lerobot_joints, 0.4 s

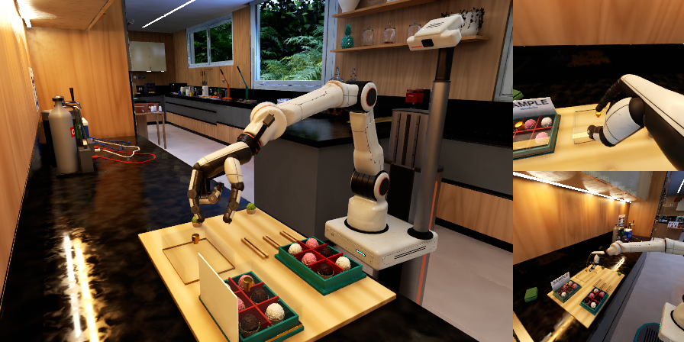R joints -13 14 88 -9 31 38, 775 218 120, 25 49 -83, 93 -37 6, 22, tips 21 36 177, 21 97 178, 9 62 106, -14 58 94, -30 56 84. Torso joints 364. Camera 1005 894 425, -43 -86 -27, -89 45 0
{"j1.pos": -13.2, "j2.pos": 14.3, "j3.pos": 87.9, "j4.pos": -8.6, "j5.pos": 31.2, "j6.pos": 37.9, "grip.pos": 16, "thumb_x.pos": 20.9, "thumb_y.pos": 35.9, "thumb_z.pos": 176.5, "index_x.pos": 21.3, "index_y.pos": 97.1, "index_z.pos": 178.0, "middle_x.pos": 9.0, "middle_y.pos": 62.0, "middle_z.pos": 105.7, "ring_x.pos": -14.0, "ring_y.pos": 57.6, "ring_z.pos": 94.0, "little_x.pos": -30.1, "little_y.pos": 55.8, "little_z.pos": 84.1, "t1.pos": 364.3}

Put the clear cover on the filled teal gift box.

{"j1.pos": -12.4, "j2.pos": 17.3, "j3.pos": 84.3, "j4.pos": -18.4, "j5.pos": 33.4, "j6.pos": 50.9, "grip.pos": 17, "thumb_x.pos": 21.0, "thumb_y.pos": 35.6, "thumb_z.pos": 176.6, "index_x.pos": 20.9, "index_y.pos": 97.5, "index_z.pos": 178.0, "middle_x.pos": 8.8, "middle_y.pos": 61.4, "middle_z.pos": 105.7, "ring_x.pos": -14.1, "ring_y.pos": 57.3, "ring_z.pos": 93.2, "little_x.pos": -29.8, "little_y.pos": 56.1, "little_z.pos": 83.3, "t1.pos": 364.3}
